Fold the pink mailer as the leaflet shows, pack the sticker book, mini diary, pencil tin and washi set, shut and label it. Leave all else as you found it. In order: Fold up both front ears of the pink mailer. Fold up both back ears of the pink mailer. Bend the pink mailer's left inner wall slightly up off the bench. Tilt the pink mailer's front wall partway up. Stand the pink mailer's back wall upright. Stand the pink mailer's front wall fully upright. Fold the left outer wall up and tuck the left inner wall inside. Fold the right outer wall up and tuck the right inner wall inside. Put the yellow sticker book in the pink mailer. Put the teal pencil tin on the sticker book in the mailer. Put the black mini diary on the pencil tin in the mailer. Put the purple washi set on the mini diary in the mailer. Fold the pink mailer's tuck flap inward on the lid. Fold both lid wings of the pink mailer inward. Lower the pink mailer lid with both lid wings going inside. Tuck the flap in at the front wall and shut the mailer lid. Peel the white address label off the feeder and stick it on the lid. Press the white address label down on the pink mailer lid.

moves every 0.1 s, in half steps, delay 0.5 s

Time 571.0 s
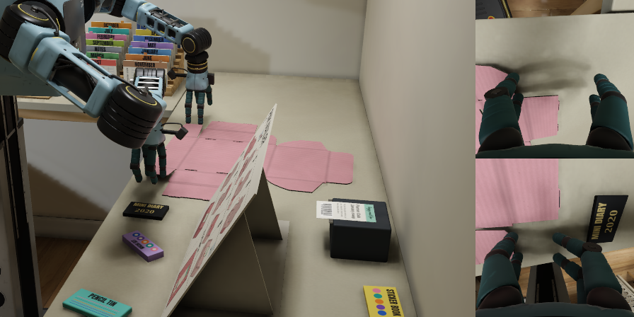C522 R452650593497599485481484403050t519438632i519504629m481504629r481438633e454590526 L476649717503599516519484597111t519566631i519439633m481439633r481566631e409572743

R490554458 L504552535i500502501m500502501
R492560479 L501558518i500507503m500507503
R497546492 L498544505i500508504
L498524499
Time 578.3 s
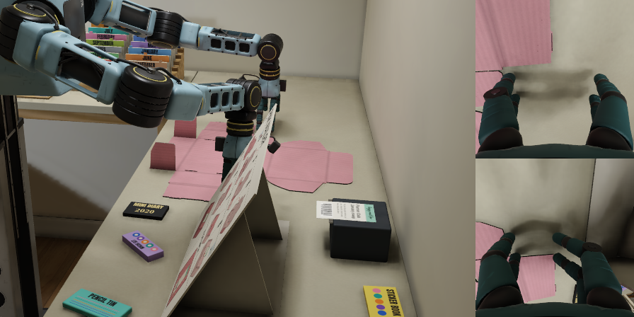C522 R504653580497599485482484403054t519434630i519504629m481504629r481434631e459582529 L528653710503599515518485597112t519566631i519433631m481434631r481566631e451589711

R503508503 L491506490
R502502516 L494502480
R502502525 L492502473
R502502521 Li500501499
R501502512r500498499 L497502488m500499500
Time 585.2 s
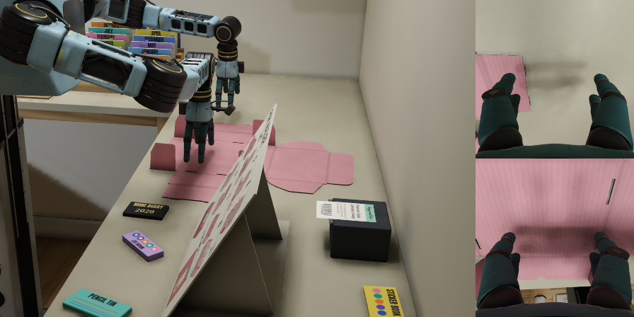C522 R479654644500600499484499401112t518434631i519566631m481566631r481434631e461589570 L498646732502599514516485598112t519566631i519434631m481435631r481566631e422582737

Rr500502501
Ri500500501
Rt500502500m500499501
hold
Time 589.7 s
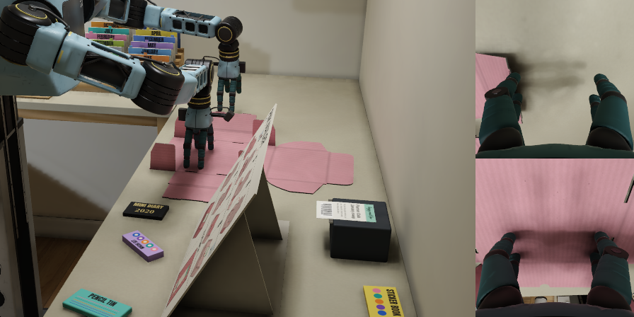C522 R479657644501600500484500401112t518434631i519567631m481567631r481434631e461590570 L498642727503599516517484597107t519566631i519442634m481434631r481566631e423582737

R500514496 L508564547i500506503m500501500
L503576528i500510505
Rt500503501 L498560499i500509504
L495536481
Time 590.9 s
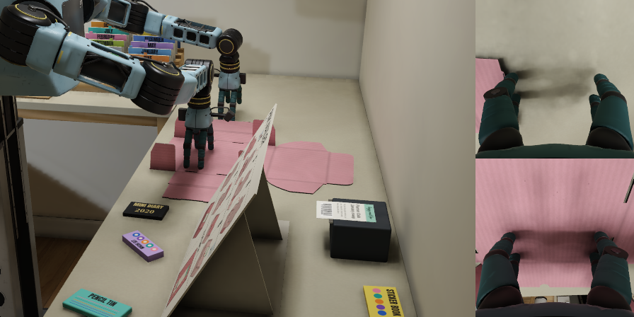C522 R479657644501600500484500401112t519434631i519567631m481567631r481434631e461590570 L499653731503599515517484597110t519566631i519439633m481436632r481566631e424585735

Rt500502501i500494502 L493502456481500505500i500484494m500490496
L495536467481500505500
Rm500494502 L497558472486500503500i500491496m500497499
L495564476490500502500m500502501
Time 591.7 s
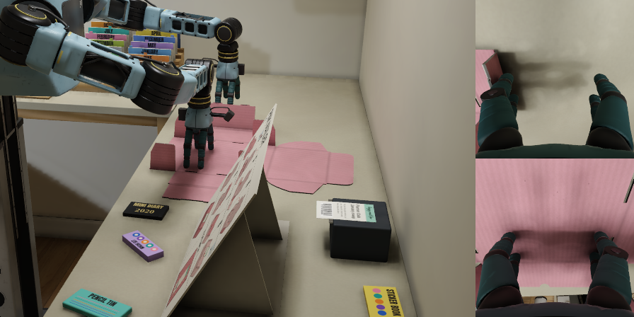C522 R479657644500600500484500401112t519434631i519566631m481566632r481434631e461590571 L497648720500600504518496598112t519566631i519429629m481430630r481566631e423584736

Rm500494502 L496478479491500500500i500503501
Rm500494501 L495464481490500502500i500503501
L497468486
Rt500502500
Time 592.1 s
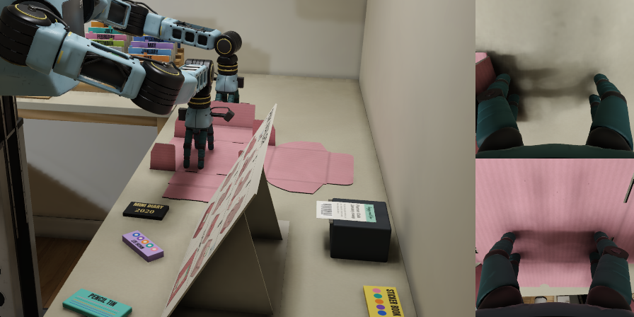C522 R479657644501600500484500401112t519434631i519566631m481566631r481434631e461590571 L497655717500600501518499598112t519566631i519428628m481433631r481566631e424587735

Rr500506502
Rr500506502
Rr500506501
hold
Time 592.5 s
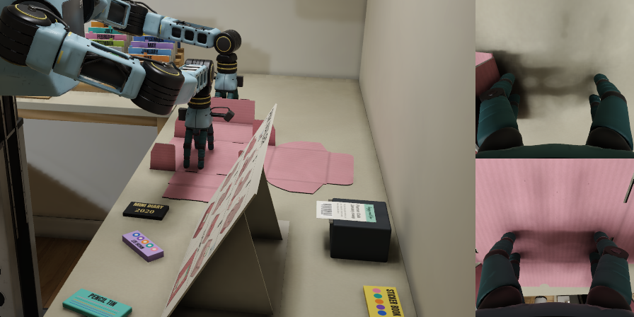C522 R479657644500600500484500401112t519434631i519566631m481566631r481433632e461590570 L496652713499600495518505598112t519566631i519434631m481434631r481566631e423586735

Rt500502501 L486496503t500488500i500512500m500512500r500488500
L464490508503500499500i500513500
Rm500494503r500506502 L433484519505500498500t500489500i500512500m500512500r500489500
Rt500503502 L403478527507500499500t500490499i500511499m500511499r500490499
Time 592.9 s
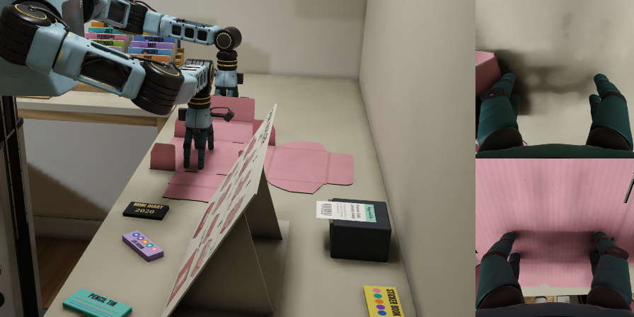C522 R479657644500600500484500401112t519434631i519566631m481566631r481433632e461590570 L496651713499600495518505598112t519566631i519434631m481434631r481566631e423586735

L395458521508500497500t500489500i500511500m500511500r500489500
Rr500506502 L403428503504500495500t500489500i500512500m500511500r500489500
L426404470501500492500t500488500i500512500m500512500r500488500
Rr500506502 L447394435499500487500t500488500i500512500m500511500r500489500
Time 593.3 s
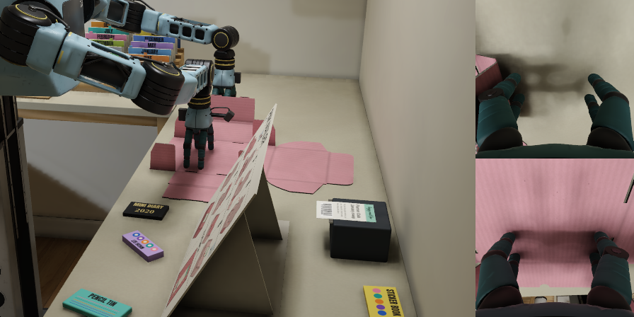C522 R479657644501600500484500401112t519434631i519566631m481566630r481434631e461590571 L491650715500600496518504598093t519555631i519445631m481445631r481555631e419583738

L465410401498500484500t500488500i500512500m500511500r500489500
L474440375496500483500t500488500i500512500m500512500r500488500
L479472358495500482500t500490500i500511500m500512500r500488500
L483498350495500482500t500495500i500505500m500505500r500490500
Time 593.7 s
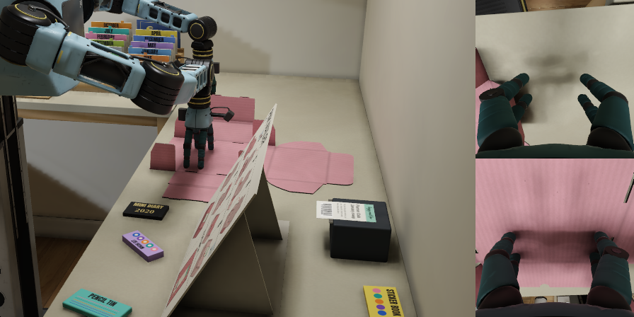C522 R479657644501600500484500401112t519434631i519566631m481566631r481434631e461590570 L476640716504600499518500598068t519542631i519458631m481457631r481544631e405566744

L493528370494500484500t500497500i500505500m500506500r500495500
Rt500502500 L510560408t500497499i500504499m500504499r500497499e548584484
L521576448496500494500t500493499i500510498m500510498r500492498
Rr500506503 L524572476t500499500i500501500m500501500r500498500
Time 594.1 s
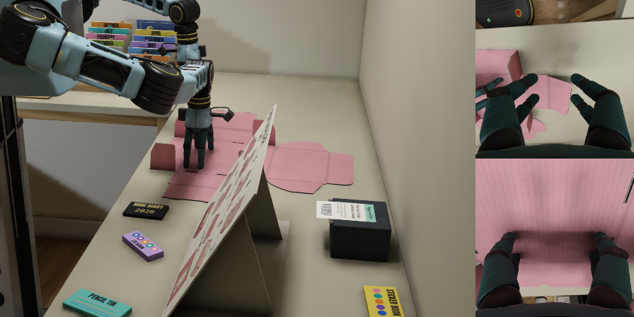C522 R479657644501600500484500401112t519434631i519566631m481566631r481434631e461590571 L471629702512599499518499598044t519529631i519469631m481468631r481533631e402561744

L518554488
L511530496501500498500i500497501
L505514498
Rt500502501 Lt500501500r500501500
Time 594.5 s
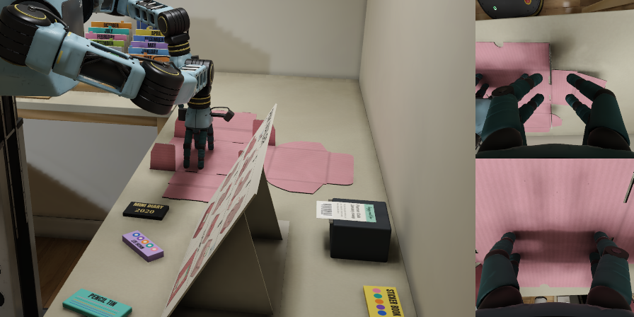C522 R479657644501600500484500401112t519434631i519566631m481566631r481434631e461590571 L472636682520598497517500598030t519523631i519476631m481476631r481525631e412576741

hold
hold
Lt500492500i500509500
Lt500486500i500515496
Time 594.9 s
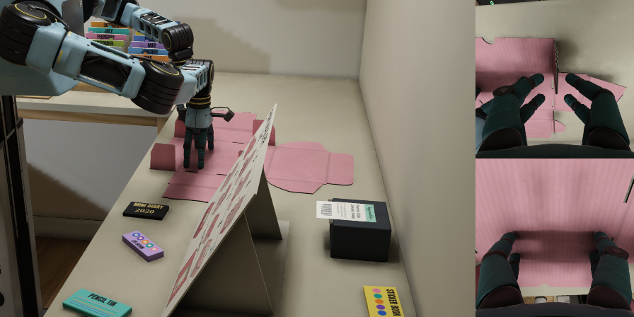C522 R479657644500600500484500401112t519434631i519566631m481566631r481434631e461590571 L474643681520598496517500598031t519524631i519476631m481476631r481524631e414580740

Lt500486500i500515496
Rt500503502i500495503 Lt500489499i500515495
Rr500507502 Li500514494
Li500514493
Lt500496499i500513493
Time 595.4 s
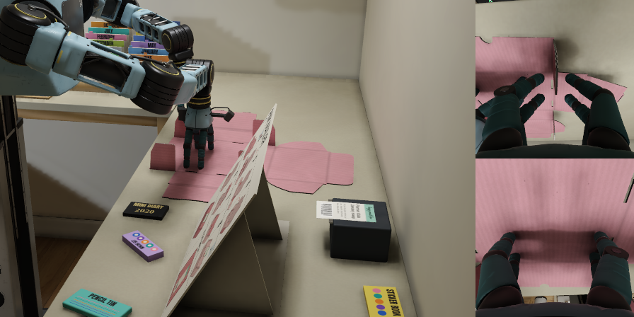C522 R479657644500600500484500401112t519434631i519566631m481566631r481434631e461590571 L474643681521598496517500598020t519518631i519482631m481476631r481524631e414580740

Lt500493498i500513492
Ri500494502r500506502 Lt500489497i500513492
Rt499502500i500494501 Lt500486496i500513492
Lt500484494
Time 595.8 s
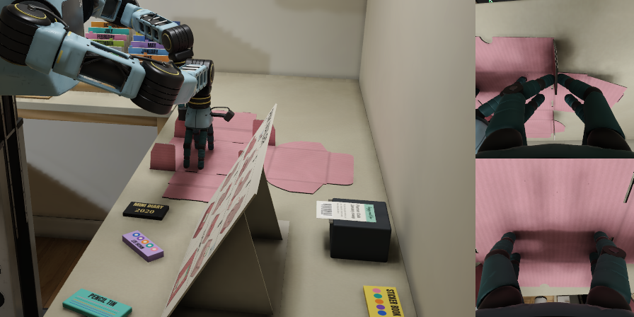C522 R479657644501600500484500401112t519434632i519566632m481566631r481434631e461590571 L474643681521598496517500598000t519509631i519494627m481476631r481524631e414580740

Lt500483492
Rr500506502 L499500497
Rt500502501
hold
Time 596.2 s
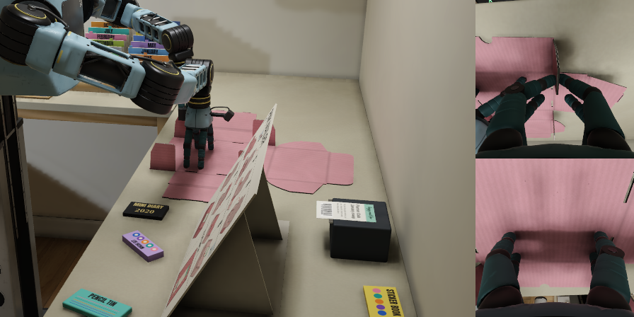C522 R479657644501600500484500401112t519434632i519566632m481566631r481434631e461590571 L474643681521598497517500598000t519509632i519496626m481476631r481524631e414580740

hold
Rr500506502
hold
hold
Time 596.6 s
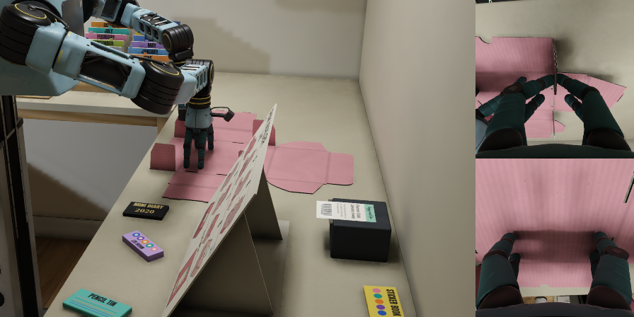C522 R479657644501600500484500401112t518434631i519566631m481566631r481434631e461590571 L474643681521598497517500598000t519507631i519494627m481476631r481524631e414580740

Rt501502501 L510498493499500502500
L520494489500500504500
L532492486501500507500
L543494486502500510500
Ri500495502 L549500489500500509500
L553508488501500507500
L552516490500500500500
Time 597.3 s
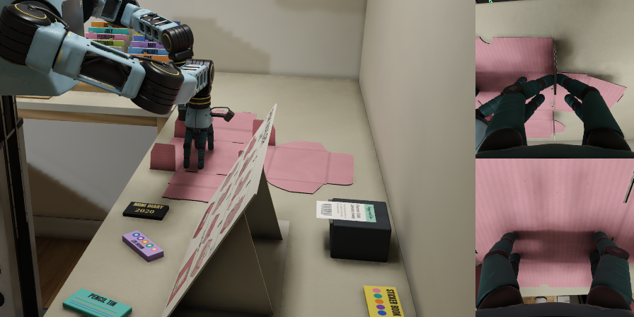C522 R479657644501600500484500401112t519434631i519566631m481566631r481434631e461590571 L475643680520598496518500598000t519507631i519494627m481476631r481524631e415582739

Rt499502501 L551524489
Rm500494502r500506503 L546532490500500491500
L541538492499500488500
L534540493499500488500
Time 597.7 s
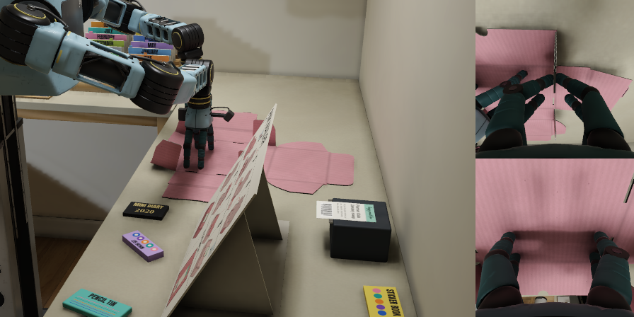C522 R479657644501600500484500401112t519434631i519566631m481566631r481434631e461590571 L479642679515599497518500598000t519506631i519493627m481476631r481524631e420586736

Rt500503500 L528540495498500490500
L519532497
hold
hold
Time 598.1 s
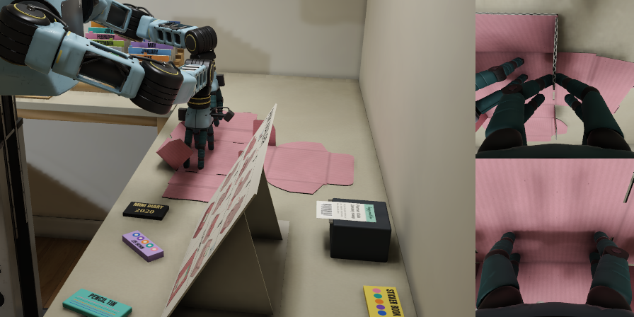C522 R479657644501600500483500401112t519434631i519566631m481566631r481434631e461590571 L487644677515599497518500598000t519506631i519493627m481476631r481524631e425590732

Ri500496502
Rt500502501r500507502
hold
Lt500501500i500509496
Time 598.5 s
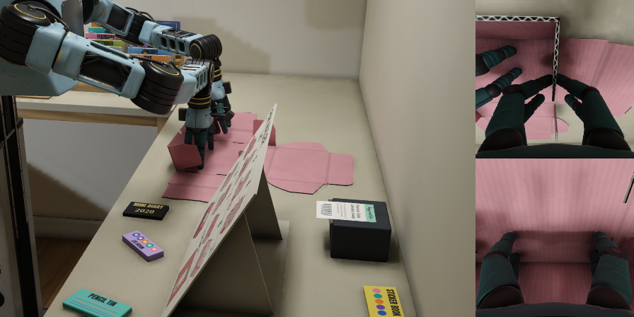C522 R479657644501600500483500401112t519434631i519566631m481566631r481434631e461590571 L493649676520598496518500598000t519505630i519492627m481476631r481524631e426593730

Lt500501500i500501500
L509502500500500504500t500502500i500498500m500498500r500502500
Rt500501502i500495502m500495502 L528490497503498512500t500502500i500495501m500495500r500505500
L555478494506498522500t500515500i500487502m500490500r500510500
L577468488507500529500t500516500i500488503m500495500r500505500
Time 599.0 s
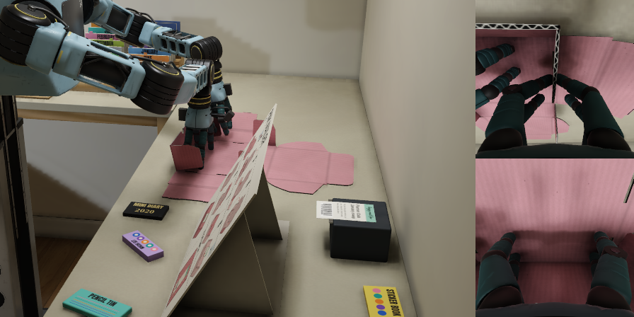C522 R479657644500600500483500401112t519434631i519566631m481566631r481434631e461590571 L493650676520598496518500598000t519505630i519492627m481476631r481524631e426593730

Rr500506502 L592468486505500528500i500489503m500501500r500500499
Rt500502500 L595474483504500521500m500506500r500494500
R498514495499500502500 L587482481503500512500t500502500i500496501m500506500
L573490484502500505500r500495500
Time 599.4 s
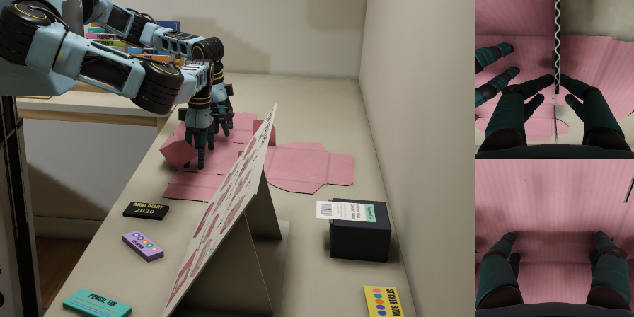C522 R479657644501600500483500401112t519434631i519566631m481566631r481434631e461590571 L495649676516599497518500598003t519509631i519490627m481473631r481527631e431594727

Rt500501500 L553496488
Li500499500
hold
hold
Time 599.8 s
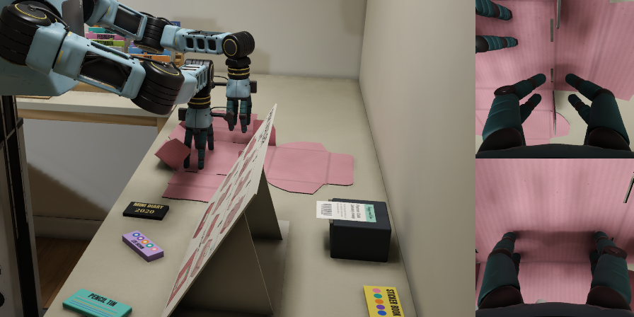C522 R479657644501600500483500401112t519434632i519566631m481566631r481434631e461590571 L509645674501600499517500598029t519524631i519478631m481472631r481528631e446594714

Ri500495501
hold
Lm500508499r500492500
Lm500515496r500487497
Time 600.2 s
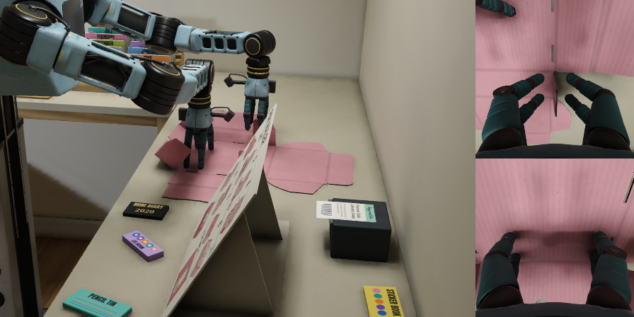C522 R479657644500600500483500401112t519434631i519566631m481566631r481434631e461590571 L518644672499600500518500598031t519524631i519477631m481475631r481525631e450592708

Lm500515495r500485495
Lm500515495r500485495
Ri500496502 Lm500514494r500486494
Lm500514493r500487493
Lm500513492r500487492
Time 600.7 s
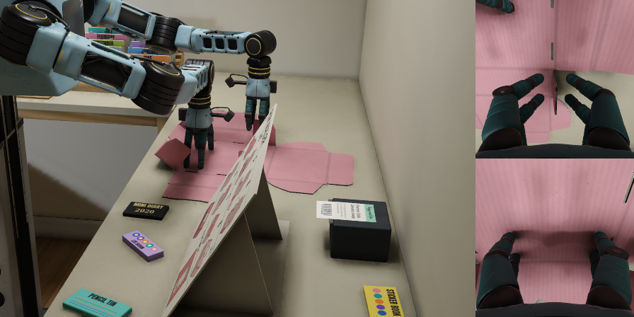C522 R479657644500600500483500401112t519434631i519566631m481566631r481434631e461590571 L518644672500600500518500598031t519524631i519476631m481476631r481524631e450592708

Ri500496502 Lm500513492
Lm500513493r500487493
hold
Rm500496501
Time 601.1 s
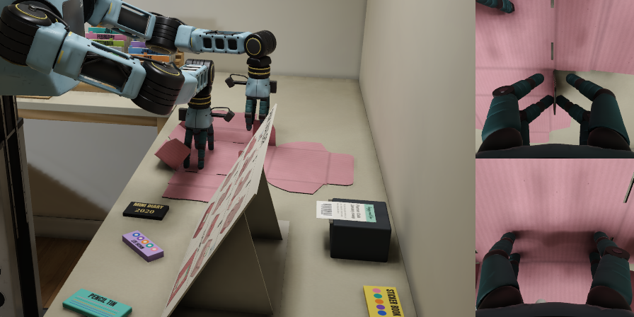C522 R479657644500600500483500401112t519434631i519566631m481566631r481434631e461590571 L518644672500600500518500598031t519524631i519476631m481492627r481508627e450592708

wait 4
Rm500496502 L500496500
Ri500496501
hold
hold
L493498497497500486500
Rr500506503 L486498496495502472500
L475498498493502462500
Rt500502501 L467498501493502462500
L460498502495500472500
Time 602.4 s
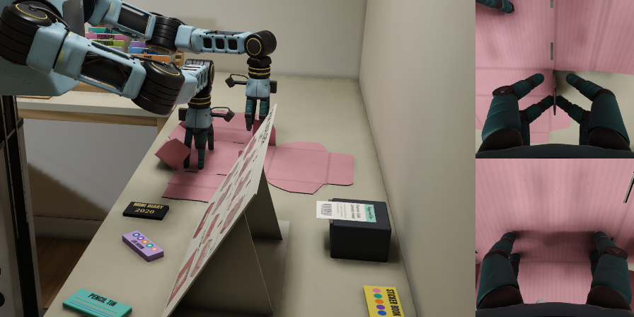C522 R479657644500600500483500401112t519434631i519566631m481566631r481434631e461590571 L518644673500600500518500598031t519524631i519476631m481493626r481507626e450592708

L455500504
R500514496 L449504506500500496500
Rr500507502 L444508508500500504500
L443516510
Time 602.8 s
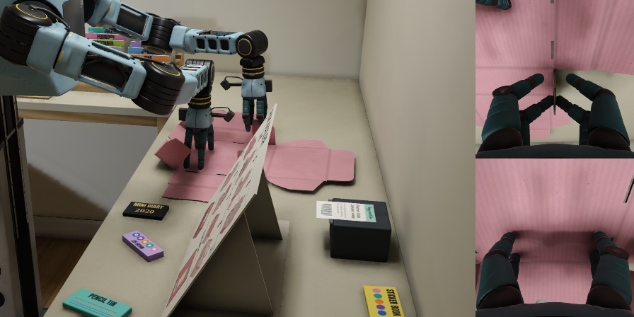C522 R479657644500600500483500401112t519434631i519566631m481566631r481434631e461590571 L516644672515599497518500598031t519524631i519476631m481493626r481507626e443595716

Ri500497502 L445522511500500509500
L448532508
Rr500506502 L451538507
Rt500502500 L457542508
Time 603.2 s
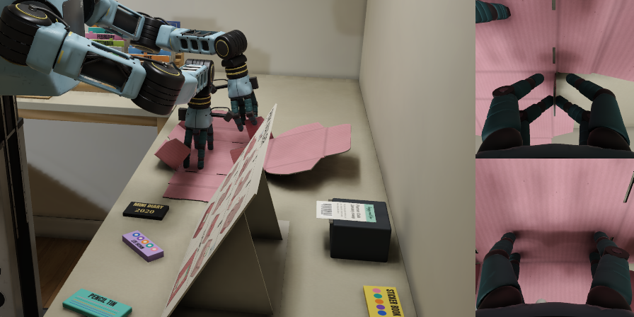C522 R479657644500600500484500401112t518434631i519566631m481566631r481434632e461590571 L511644673525597496518500598031t519524631i519476631m481493626r481507626e437595722

L467542505
L479532504
Ri500496501 L488522501
hold
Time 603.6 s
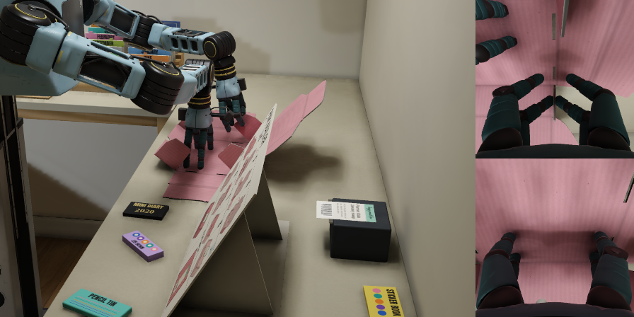C522 R479657644500600500484500401112t518434631i519566631m481566631r481434631e461590571 L502646674522597496518500598031t519524631i519476631m481493626r481507626e432594726

hold
Rr500506501
Rt501501501
R499498493501502498500t500514500i500487500m500487500r500513500 L500510500
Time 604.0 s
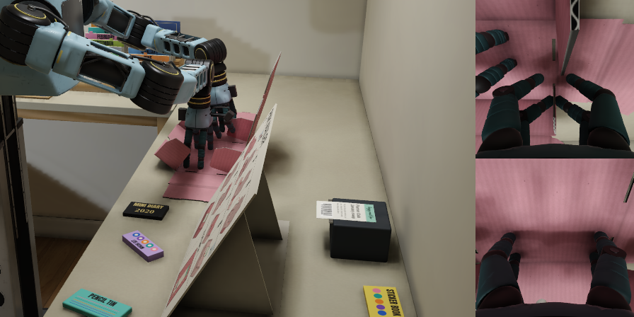C522 R479657644500600500484500401112t518434631i519566631m481566631r481434631e461590571 L496652675522598496518500598031t519524631i519476631m481493626r481507626e427595728

R498470490500502496500t500513500r500514500e506494485 L500520500
R495430487500500491500t500513500r500513500e514478478 L500522500e503502497
R494386484497500486500t500512500i500489500m500489500r500512500e520458474 L500520500
R485370460497500481500t500513500i500489500m500489500r500512500
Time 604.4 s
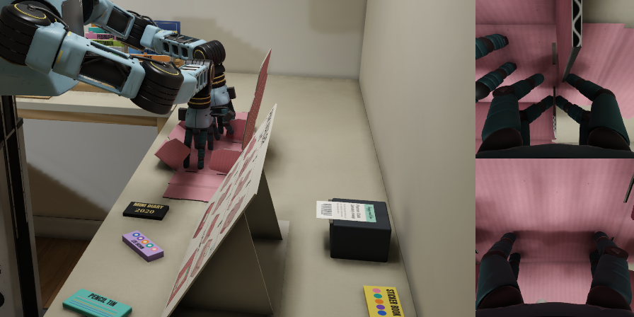C522 R479657644500600500484500401112t518434631i519566631m481566631r481434631e461590571 L496652676522598496518500598031t519524631i519476631m481493626r481507626e427595728

R475382422495500476500t500513500i500489500m500489500r500512500
R469426392495500476500t500512500i500489500m500489500r500512500
R468480383495500481500t500512500i500489500m500489500r500512500
R473524403496502485500t500512500i500489500m500489500r500512500 L498506499
